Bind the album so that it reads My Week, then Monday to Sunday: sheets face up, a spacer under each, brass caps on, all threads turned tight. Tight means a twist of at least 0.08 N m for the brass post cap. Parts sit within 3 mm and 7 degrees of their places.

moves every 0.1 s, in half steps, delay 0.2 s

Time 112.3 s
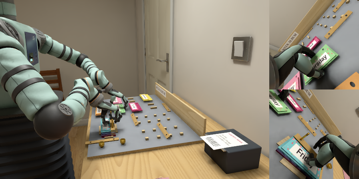C516 R473588430503600495598498518012t515521590i515556591m504534554e449546352 L475591486500600500402500482055t513494604i518427605m503427605e414529545

Rm500501505
Rm500501503
Rm500501502
hold
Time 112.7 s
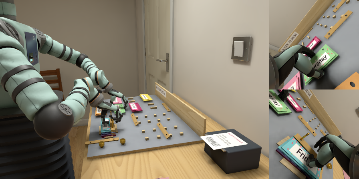C516 R473588430503600495598498518015t514520590i514559591m505536561e449546352 L475591486500600500402500482055t513494604i518427605m503427605e414529545

hold
R498484499 L498488499
R498460499 L498474499
R495438490500496500500 L499454489
R491426473500488500500e514464467 L502436471
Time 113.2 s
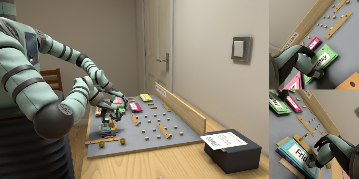C516 R473584430503600495598498518015t514520590i514559591m505536562e449546353 L475588486500600500402500482055t513494604i518427605m503427605e414528545

R496438455500472500500 L505434445
R508464444500450500500 L509448419
R510486436500436500500 L510464401e557502425
R499500433500430500500 L510478393e557504412
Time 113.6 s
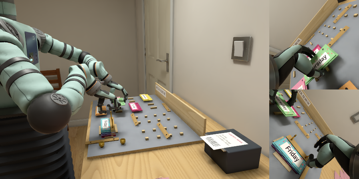C516 R474572419505600496589498545015t514520590i514559592m505536562e451532338 L477575472500600500402500482055t513494604i518427605m503427605e422525539

R481506434500430500500 L509486398e546506411
R468508439500430500500 L507488412500500500500e534504418
R463510441500430500500 L503490438e522502440
R469512441500432500500 L499494475
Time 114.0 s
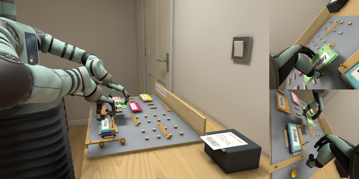C516 R470573407506600498559498581015t514520590i514559592m505536562e442508319 L479573453500600501402500482055t513494604i518427605m503427605e432526520

R479510444502438501500
R489510451502448501500
R494510455500456500500
R494514457498458499500
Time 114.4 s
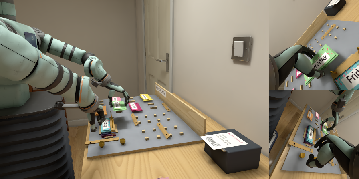C516 R465576393506600502512498599015t514520590i514559592m505536562e439490316 L479573449500600500402500482055t513494604i518427605m503427605e433526516

R490524455500456500500
R488528461502460501500
R492514479500476500500
hold
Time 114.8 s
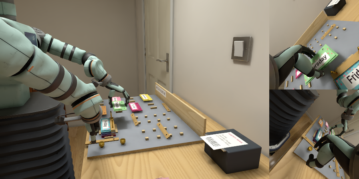C516 R464581385506600504485497599015t514520590i514559592m505536562e437490315 L479573449500600500402500482055t513494604i518427605m503427605e433526516

hold
R497498503
hold
hold
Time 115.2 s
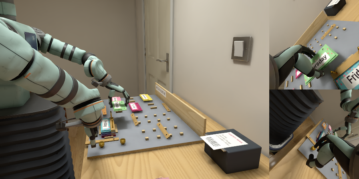C516 R464582384505600503481498598015t514520590i514559592m505536562e438490315 L479573449500600500402500482055t513494604i518427605m503427605e433526517

hold
R497498503
hold
hold
L479498473
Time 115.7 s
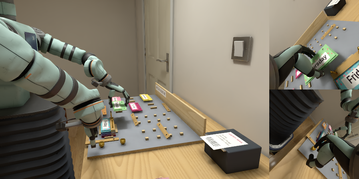C516 R463582384505600503481498598015t514520590i514559592m505536562e438490316 L479573449500600500402500482055t513494604i518427605m503427605e433526517

L460498443
L455498433502500501500
L456498435
L466500451500502500500
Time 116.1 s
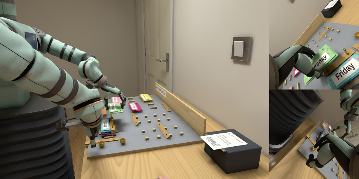C516 R463582384505600503481498598015t514520590i514559592m505536562e438490316 L473573439500600501402500482055t513494604i518427605m503427605e434529508

L476504468
L485504485
L493504494
L496504499
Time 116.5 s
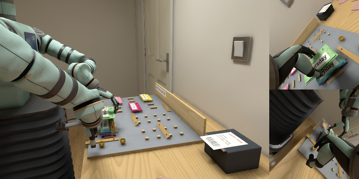C516 R463582384505600503481498598015t514520590i514559592m505536562e438491316 L468574431500600501402500483055t513494604i518427605m503427605e434531501

L496502501
L498502501
L498504501
L498504501t501494500i499504500
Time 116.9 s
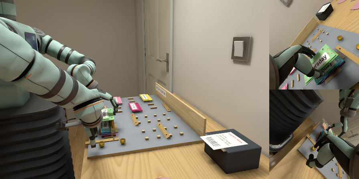C516 R463582384505600503481498598015t514520590i514559592m505536562e438491316 L468576431500600501402500483055t513494604i518427605m503427605e433531501

L498504501e503494497
L498502501
hold
hold
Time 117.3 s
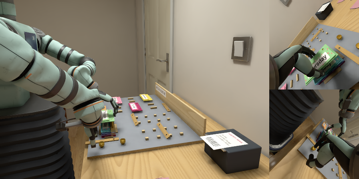C516 R463582384505600503481498598015t514520590i514559592m505536562e438490316 L468577431500600501402500483055t513494604i517427605m503427605e434531500

hold
L498512501
L498528501
L498534501
L498534501
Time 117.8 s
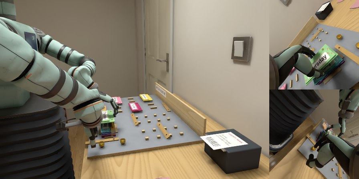C516 R463582384505600503481498598015t514520590i514559592m505536562e438490316 L468580431500600501402500483055t513494604i517427605m503427605e433532500

L498520501
hold
hold
hold
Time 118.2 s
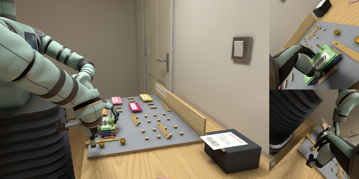C516 R463582384505600503481498598015t514520590i514559592m505536562e438490316 L468585431500600501402500483054t513494604i517427605m503427605e432534500

Lt500497500i500502500m500501500
Lt500499500i500500501m500501500
Lt500501500i500499500m500499500
Lt500502500i500498500m500498500
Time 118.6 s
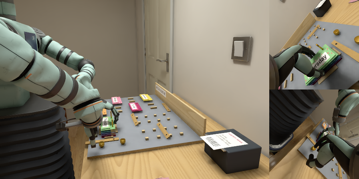C516 R463582384505600503481498598015t514520590i514559592m505536562e438490316 L468585431500600501402500483056t513495604i517426606m503427605e432534500

Lt500503500i500498500m500497500
Lt500503500i500497500m500497500
Lt500505500i500496500m500496500
hold
Lt500502500
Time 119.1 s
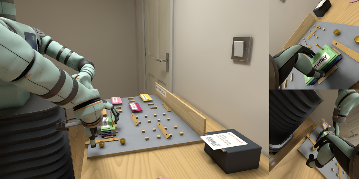C516 R463582384505600503481498598015t514520590i514559592m505536562e438490316 L468585431500600501402500483062t513498604i517424605m503424605e432534500

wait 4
Lt499500500
R497496512 L498484501
R492496527 L499462504
R488504549e529520517 L508446515
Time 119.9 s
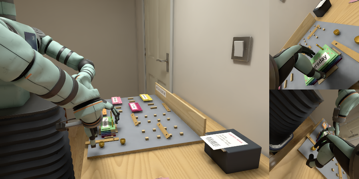C516 R463582384505600503481498598015t514520590i514559592m505536562e438491316 L468585431500600501402500483067t513501604i517421605m503421605e432534500

R485520573e546538528 L524436534
R484528583e552550536 L541444553
R484528579e547550539 L553464569
R487518559 L557480577501498498500
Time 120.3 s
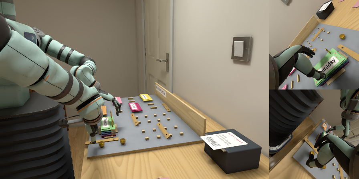C516 R461586397505600503481498598015t514520590i514559592m505536562e447498321 L472573436500600501402500483067t512501604i517421605m503421605e434528507

R492506527 L558492579
L560496580501500496500e495478555
R496496499 L560496582
L560496582499500498500
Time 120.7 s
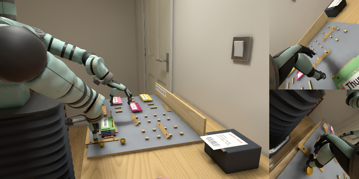C516 R459589407505600503481498598015t514520590i514559592m505536562e451504325 L485570453500600501402500482067t512501604i517421605m503421605e434523519

L562496582
L560496582501500496500
L560496582
L560496580
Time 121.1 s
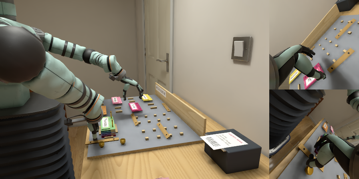C516 R459589407505600503481498598015t514520590i514559592m505536562e451503325 L499570471502600501402502482067t512501604i517421605m503421605e431520528

L560496580499498498500e501482513
L560494582499498496500e502482507
L558496579e504486499
L556496574
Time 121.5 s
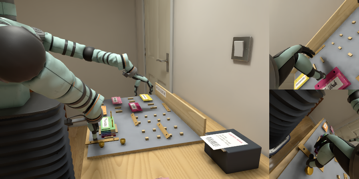C516 R459589406505600503481498598015t514520590i514559592m505536562e451503325 L514570489503600501402503482067t512501604i517421605m503421605e431516531

L548496566
L532496547501500496500
L513496520
hold
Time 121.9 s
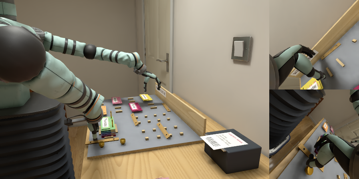C516 R459589406505600503481498598015t514520590i514559592m505536562e451503325 L526570504504600501402504482067t512501604i517421605m503421605e433514529

hold
hold
L496498501
Lt501500500
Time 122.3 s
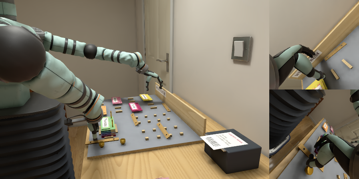C516 R459589406505600503481498598015t514520590i514559592m505536562e451503325 L527569505505600501402505482067t512501604i517421605m503421605e433514529

Lt514492502i501493498m500497500
Lt538471496i502480493m500488499
Lt547448481i503472487m500470495
Lt532434466i504468480m501457483
Lt501437462i503480486m501465482
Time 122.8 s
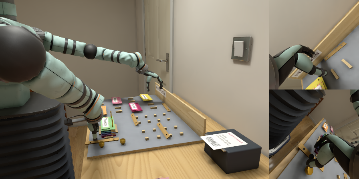C516 R459589406505600503481498598015t514520590i514559592m505536562e451503325 L527570505505600501402505482062t538486605i519408602m503413605e433514529

Lt486459473
Lt483480488i501494494m500496496
Lt490495499i501499499m500508506
Lt494504507i501509508m500546518
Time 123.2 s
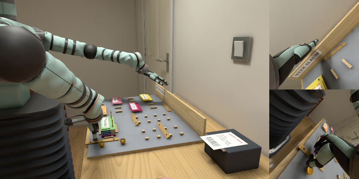C516 R459589406505600503481498598015t514520590i514559592m505536562e451503325 L527570505505600501402505482025t552416564i522382585m504374588e433514529

Lt492512513i502517514m500583497
Lt485516513i502519514m501580463
Lt483514509i501514509m504546450
Li500509505m502511467
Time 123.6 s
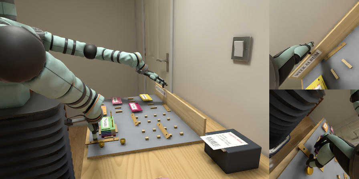C516 R459589406505600503481498598015t514520590i514559592m505536562e451503325 L527570505505600501402505482000t540425576i524396596m503455589e433514529

Lt494502499i500507503m499501487
Lt498503500m499500495
R498500501 L498500501t500503501i500503501
R498510501 L498514501t500503501
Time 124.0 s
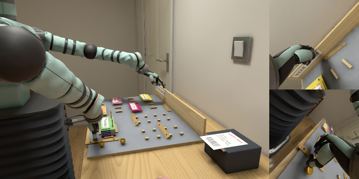C516 R459589406505600503481498598015t514520590i514559592m505536562e451503325 L527570505505600501402505482000t528432578i524406601m505466556e433514529

R499522504 L496530499
R499522504 L496546499
R498518501 L498556501
R496512501 L498556501
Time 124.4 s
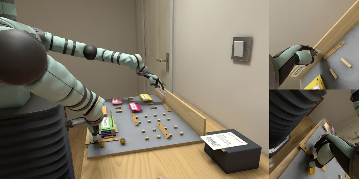C516 R460594407505600503481498598015t514520590i514559592m505536562e452507326 L527577505505600501402505482000t528435579i524408602m504466554e433518526

R496506501 L496548501
L496526501
L496506501
hold
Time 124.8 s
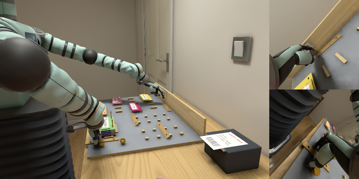C516 R460596407505600504481498598015t514520590i514559591m505536562e452508326 L527587505505600501402505482000t528435579i524408602m504466554e433522522

hold
Rt500502500i500498500 L498510501
Rt501505500i501495500 L498522501
L496522499
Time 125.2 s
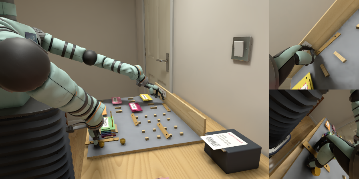C516 R459596407505600503481498598015t514520590i514559591m505536562e452508326 L527588505505600501402505482000t528435579i524408602m504466554e433523521

Ri500495500 L496516501
Ri500496500 L498510501
Rt500502500i500496500 L497504497
Ri501496500 L498500485
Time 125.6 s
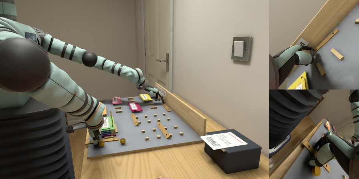C516 R459596407505600503481498598008t515524590i515554591m505536562e452508326 L527593505505600501402505482000t528435579i524408602m504466554e433525517

Rt499499500i500499500 L500500471
Rt500502499i501498499m500500498 L501498459
R500496500m500500497 L500498450499500502500
R499482502t500504499i500496499 L496498449i500502501
